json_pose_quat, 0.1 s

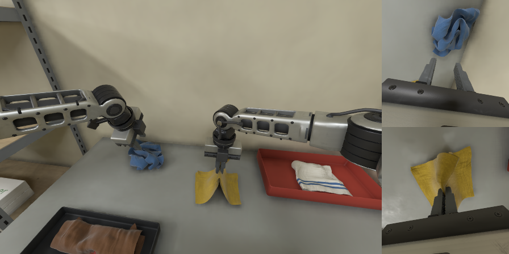R 526 -150 86, 0 0 -100, -26 -97 0, 4. L 595 120 181, 45 -12 -88, 85 -22 47, 39. Base. Head -6 32. Camera 129 -9 513, 85 -8 -52, -10 -100 0
{"right": {"position": [0.526, -0.150, 0.086], "rotation": [0.001, -0.992, 0.129, 0.000], "gripper": 0.004}, "left": {"position": [0.595, 0.120, 0.181], "rotation": [0.193, 0.768, 0.593, 0.147], "gripper": 0.039}, "base": [0.000, 0.000, 0.000], "head": [-0.100, 0.552]}

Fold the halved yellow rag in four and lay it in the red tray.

{"right": {"position": [0.527, -0.150, 0.108], "rotation": [-0.001, -0.992, 0.129, -0.003], "gripper": 0.003}, "left": {"position": [0.594, 0.120, 0.180]}}
